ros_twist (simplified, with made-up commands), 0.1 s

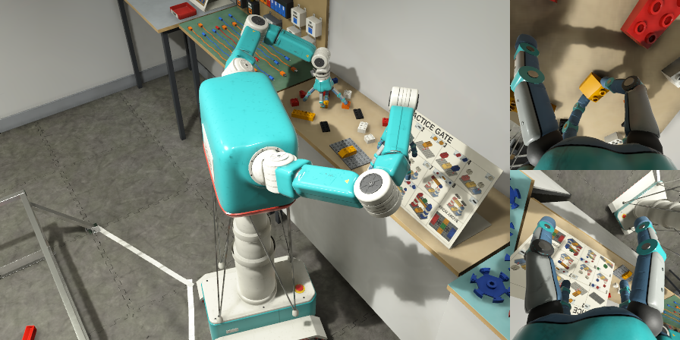R 383 -292 315, -1 0 -100, -15 99 0, 126, tips 0 -73 123, 72 0 123, 0 72 123, -72 0 123. L 437 436 21, 9 -7 -99, 58 82 0, 25, tips 0 20 122, 89 0 114, 0 -19 122, -91 0 113. Base. Camera -237 -1363 1375, 14 73 -67, 97 -24 -5

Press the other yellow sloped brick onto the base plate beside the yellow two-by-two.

right_twist: {linear: {x: 0.000, y: 0.000, z: 0.000}, angular: {x: 0.00, y: 0.00, z: 0.00}}
right_gripper: {position: 0.126}
right_thumb: {thumb_x: 0.000, thumb_y: 0.000, thumb_z: 0.000}
right_index: {index_x: 0.000, index_y: 0.000, index_z: 0.000}
right_middle: {middle_x: 0.000, middle_y: 0.000, middle_z: 0.000}
right_ring: {ring_x: 0.000, ring_y: 0.000, ring_z: 0.000}
left_twist: {linear: {x: 0.003, y: -0.025, z: 0.067}, angular: {x: 0.00, y: 0.01, z: -0.35}}
left_gripper: {position: 0.010}
left_thumb: {thumb_x: 0.000, thumb_y: 0.000, thumb_z: 0.000}
left_index: {index_x: -0.031, index_y: 0.000, index_z: 0.013}
left_middle: {middle_x: 0.000, middle_y: 0.000, middle_z: 0.000}
left_ring: {ring_x: 0.000, ring_y: 0.000, ring_z: 0.000}
cmd_vel: {linear: {x: 0.000, y: 0.000}, angular: {z: 0.00}}
